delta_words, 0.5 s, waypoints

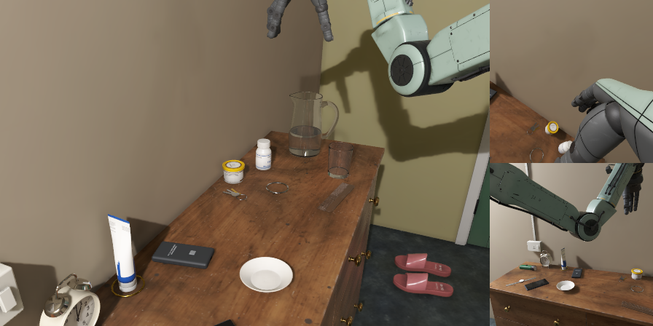R 129 144 1034, 0 100 0, -91 0 41, 115, tips 19 -13 148, 27 125 149, 5 126 150, -16 126 145. Camera 612, 0 42 91, 100 0 0

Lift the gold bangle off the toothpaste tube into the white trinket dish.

R close 30i492500499m502429455r502427465
